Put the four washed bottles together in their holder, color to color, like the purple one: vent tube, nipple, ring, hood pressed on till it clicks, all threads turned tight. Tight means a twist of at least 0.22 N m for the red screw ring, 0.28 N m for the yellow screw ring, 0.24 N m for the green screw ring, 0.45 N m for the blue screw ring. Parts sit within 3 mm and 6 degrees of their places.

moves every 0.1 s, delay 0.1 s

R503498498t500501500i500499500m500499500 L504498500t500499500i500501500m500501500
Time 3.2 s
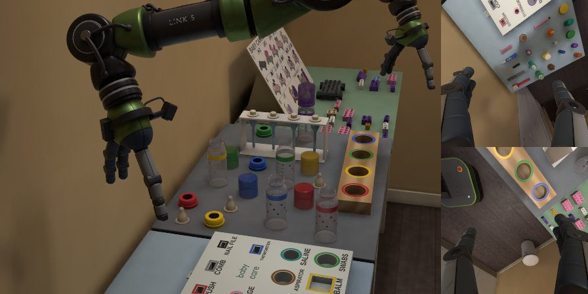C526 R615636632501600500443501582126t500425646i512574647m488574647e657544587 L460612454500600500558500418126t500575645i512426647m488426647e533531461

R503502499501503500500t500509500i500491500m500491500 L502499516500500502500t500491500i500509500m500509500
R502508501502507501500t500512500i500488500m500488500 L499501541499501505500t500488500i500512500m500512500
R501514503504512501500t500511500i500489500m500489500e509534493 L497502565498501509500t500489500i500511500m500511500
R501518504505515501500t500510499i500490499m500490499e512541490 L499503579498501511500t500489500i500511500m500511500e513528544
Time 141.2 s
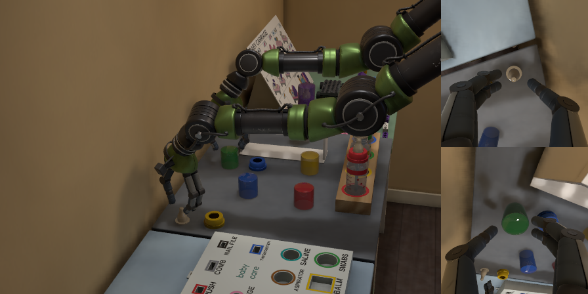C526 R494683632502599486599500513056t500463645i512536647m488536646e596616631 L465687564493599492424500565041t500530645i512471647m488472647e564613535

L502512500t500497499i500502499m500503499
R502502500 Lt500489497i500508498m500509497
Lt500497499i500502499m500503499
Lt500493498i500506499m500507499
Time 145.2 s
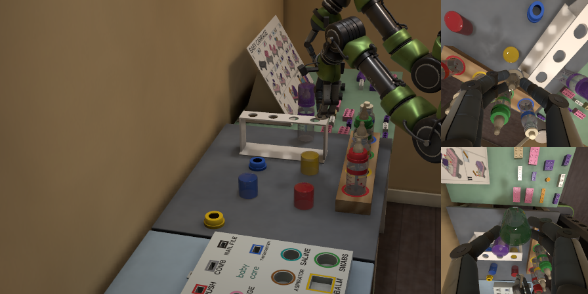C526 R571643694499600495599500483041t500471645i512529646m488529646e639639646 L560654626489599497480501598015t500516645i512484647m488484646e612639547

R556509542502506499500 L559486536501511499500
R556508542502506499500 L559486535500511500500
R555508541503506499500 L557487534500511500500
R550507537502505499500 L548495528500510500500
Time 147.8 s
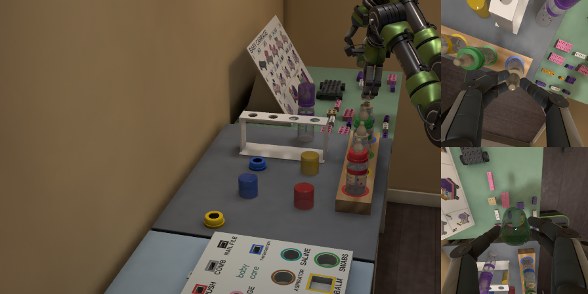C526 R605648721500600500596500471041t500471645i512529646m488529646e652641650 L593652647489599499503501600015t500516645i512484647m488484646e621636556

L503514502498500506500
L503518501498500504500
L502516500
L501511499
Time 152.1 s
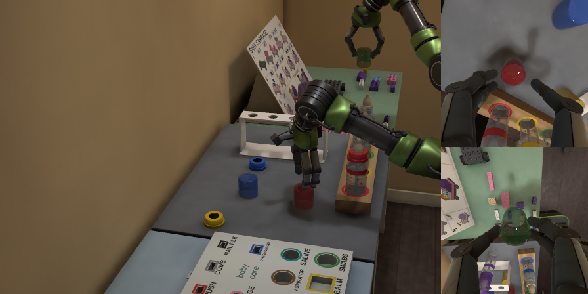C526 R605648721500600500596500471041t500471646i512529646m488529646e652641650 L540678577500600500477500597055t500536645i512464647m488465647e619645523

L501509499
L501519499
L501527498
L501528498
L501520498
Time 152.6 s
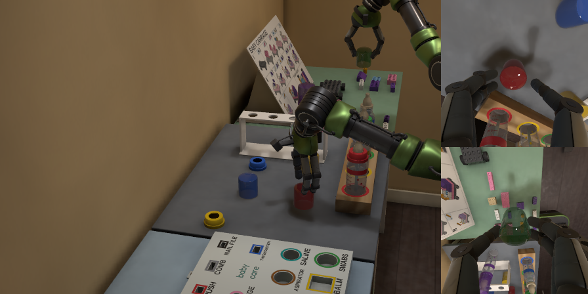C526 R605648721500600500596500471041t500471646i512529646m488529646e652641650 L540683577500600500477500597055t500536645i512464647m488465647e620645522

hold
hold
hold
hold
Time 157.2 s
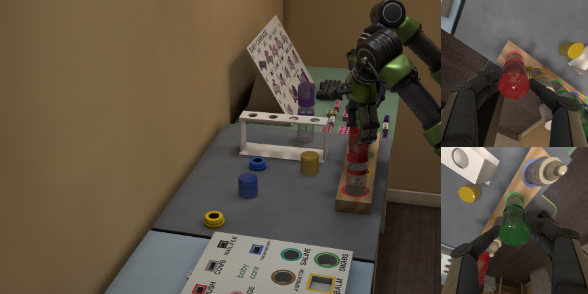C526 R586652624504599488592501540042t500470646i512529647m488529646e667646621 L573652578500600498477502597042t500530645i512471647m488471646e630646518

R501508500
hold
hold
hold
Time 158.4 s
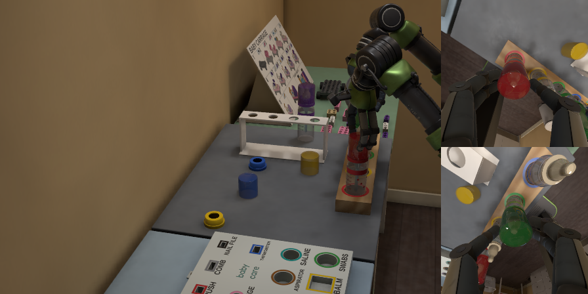C526 R586654624504599488592501540048t500467646i512532647m488532646e670646620 L573654578500600498477502597047t500533645i512468647m488468646e633646516

R501488500t500496500i500503500 L501489500i500496500
R501478500m500502500 L501478499m500498500
R497473496t500500499 L500474504
R491476490 L498476512
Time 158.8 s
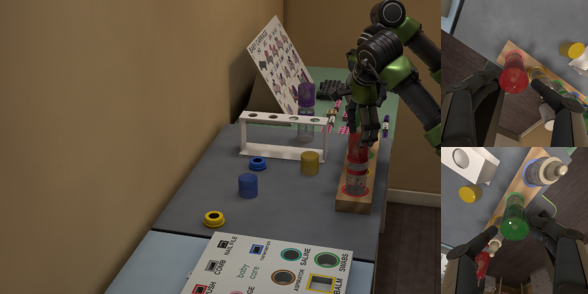C526 R586650624504599488592501539055t500463646i512536647m488535646e668646621 L573650578500600498477502597055t500537645i512464647m488464646e631646517

R485485484 L496486520501500500500
R481494481 L496494525
R484503483 L497504522502500500500
R490512489500500500500 L499512514
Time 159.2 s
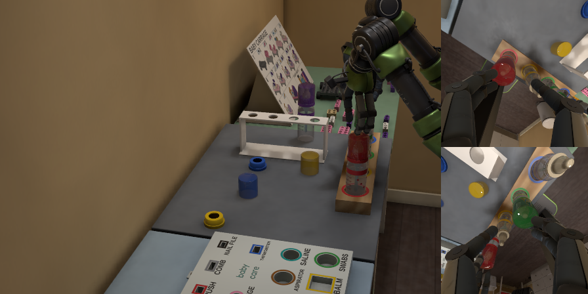C526 R581645620504599488592501540055t500463645i512536647m488535646e660646622 L571646584500600499477501597056t500537645i512464647m488464646e625646523

R497520495 L500520505
R500525498 L501524500
R501524499 L501524499
L500523500
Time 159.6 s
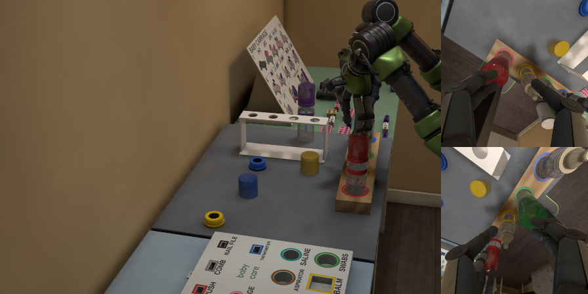C526 R579649618504599490592500540054t500463645i512534644m488535646e660646622 L571649586499600499477500597055t500537645i512465645m488465645e625645523

R498521500i500504504m500501501 Lm500498503
Ri500505505m500502502 Li500497504m500497504
R495502502500500499500i500506506 L495502502500500499500m500496504
Ri500506507m500502503 Li500496505m500496505
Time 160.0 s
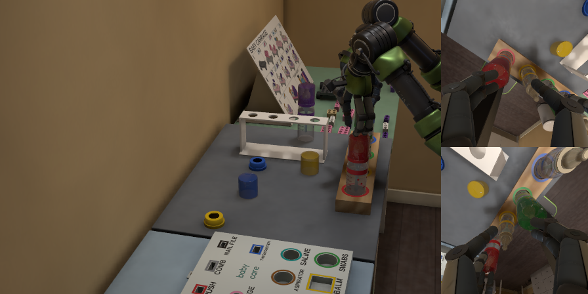C526 R579649618506599492592498539054t500463645i512533642m488535645e659646622 L571649586499600497477503597054t500537645i512466644m488466644e625645524

R497503501499500501500m500502502 Lm500496504
Ri500504504m500500501 Lm500497503
R502505500i500503503m500499499
Ri500502503 Li500500501m500499502
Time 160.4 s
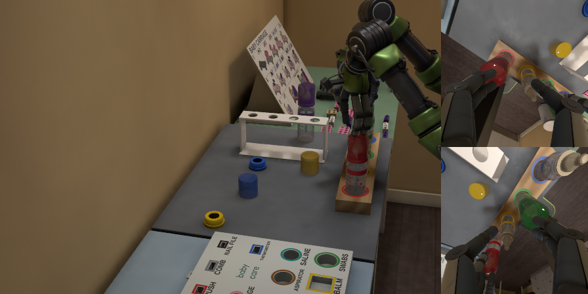C526 R578648618507599493592496539057t500463645i512537647m488537647e657646622 L570648587500600496477504597058t500537645i512462648m488462648e623645526

Lm500500501
Li500501500
Ri500503502
Lm500499500
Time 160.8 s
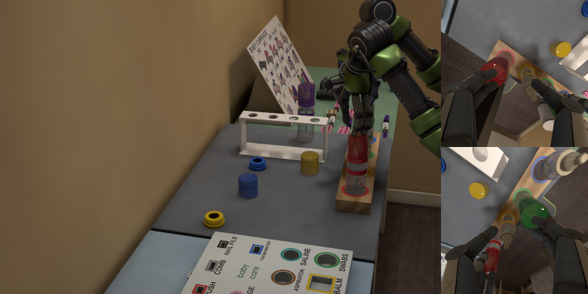C526 R578648618507599493592497539056t500463645i512537648m488536646e657646622 L571648587500600496477504597056t500537645i512464648m488464648e623645525

R501508500i500502501 L500507499i500500499
R501512500 L500511499
R501517500 L500516500m500499500
R500521501i500503501 L499520500
R500524501 L499523500
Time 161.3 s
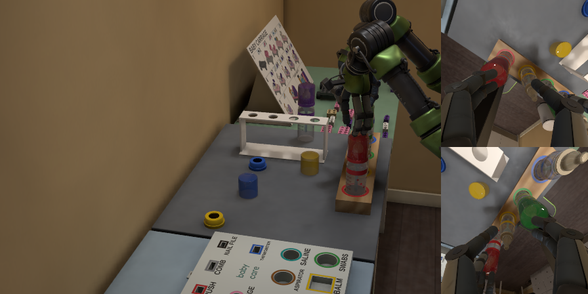C526 R579648618507600493592497539055t500463645i512536646m488536646e658646622 L571649586500600496477503597056t500537645i512464646m488464646e624645525

R499525501 L498524500
R498525501 L498525500
R496502502500500500500i500504505 L496502502500500499500m500498504
Ri500505506m500501502 Li500500504
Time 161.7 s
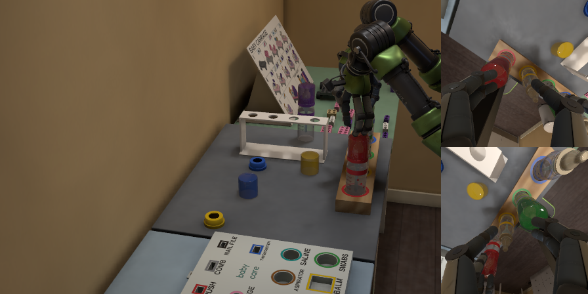C526 R579649618508600495592495539055t500463645i512535643m488536645e658646622 L571649586499600495477505597056t500537645i512464644m488464644e624645525

R496502502499500501500i500505506m500501502 Li500499504
Ri500503504 Lm500499503
Rm500499500 Li500502501
Ri500498502
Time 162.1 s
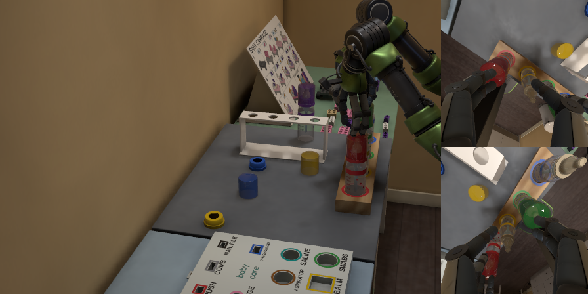C526 R577649619509599496592493539058t500463645i512541648m488537647e655646622 L570649587501600493477507597058t500537645i512462648m488462647e622645527

Li500503500m500501501
Ri500497501 Li500503499m500501500
Ri500497501 Lm500501500
Ri500497500 Lm500501500
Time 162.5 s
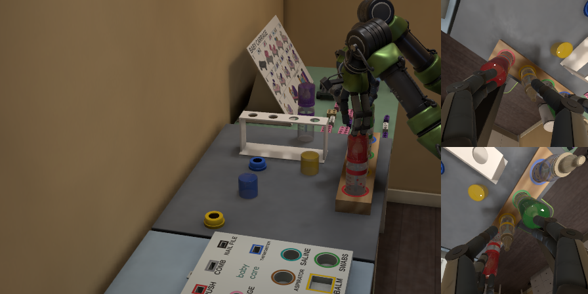C526 R578648618509600496592493539057t500463645i512539648m488536647e656646622 L570648587501600494476506597057t500537645i512463648m488463648e622645526

Li500502499
R500502501t500501500i500498499m500499500 L498499499t500499500i500502499m500502500
R496488502t500504500i500496499m500496500 L493486497501500502500t500495500i500504499m500504499
R486478503499498502500t500508499i500493499m500493499 L481474493t500491499i500506499m500508499
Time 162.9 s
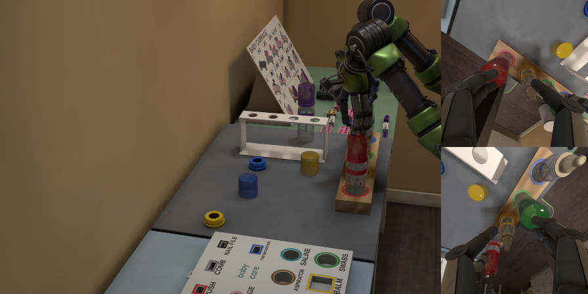C526 R578648618509600496592494539056t500463645i512536647m488536647e656646622 L570649587501600494477506597055t500537645i512465647m488464647e622645526

R468475506499496502500t500512498i500491498m500490498 L464469487501500503500t500488498i500509499m500510498
R452484508500494503500t500499500i500499500m500501500 L449477482501500503500t500501500i500499500m500499500
R442499509501493503500i500503500m500503500 L440492479501500503500t500505501
R438511509501493503500i500504501m500504501 L436507478501500503500m500495501
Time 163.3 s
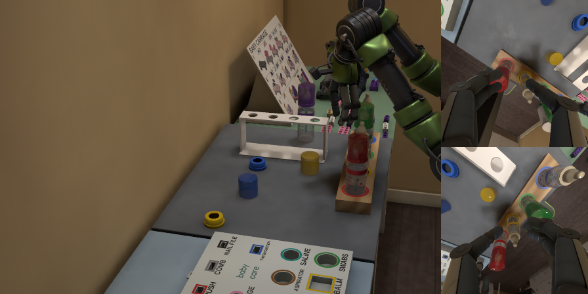C526 R569642620507600495591496542039t500472644i512529646m488529646e645644624 L560641584498600495476504597039t500528644i512472646m488472646e615643530

R438520508501493503500t500497501 L437520479501501503500
R439524508501493504500 L438529480501501504500
R441528507501493504500 L441534481501500504500
R442531507501494504500 L442537481501500504500
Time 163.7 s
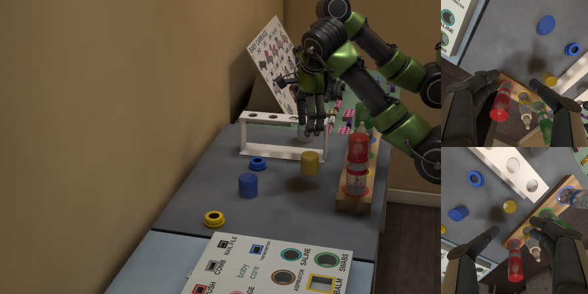C526 R549647623505600496587497549050t500466645i512533647m488533647e632640625 L539645577496600496477503597049t500534645i512467646m488467647e606641530

R443535507501494504500 L442538481501500504500
R445538507501494504500 L442539482501500504500
R448542506501494504500 L442539482501500504500
R453546505501495503500 L442538482501500504500
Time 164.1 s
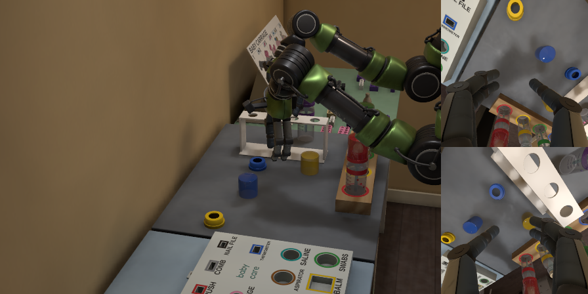C526 R530658625502600497583500556050t500465646i512533647m488533647e622636627 L520657571492600497477501597050t500534645i512467646m488467647e601640528

R462553504501496503500 L442538482501500504500
R472556502500497503500 L442537482501500504500
R484556501500498502500 L442538482500500504500
R493547500 L447538483500500504500
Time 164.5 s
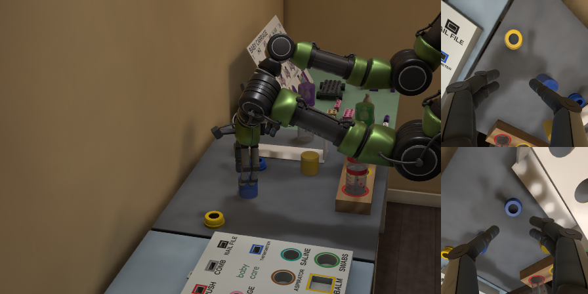C526 R515674626500600498580501560050t500465646i512533647m488533647e615631628 L500670564489599498477499597050t500534645i512467646m488467647e592636527

R499530500 L459540488
R501514500 L473536492500500503500
L487524497
hold
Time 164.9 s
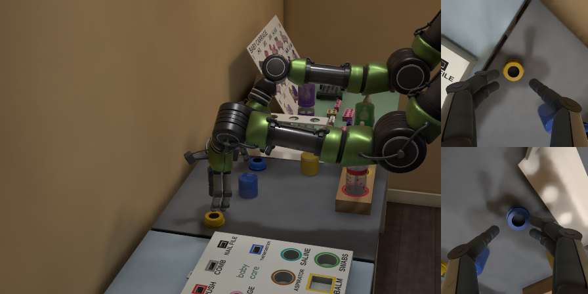C526 R513686626499600498580502561050t500465646i512533647m488533647e614631628 L485683560486599498477498597050t500534645i512467646m488467647e582630526

hold
hold
hold
hold
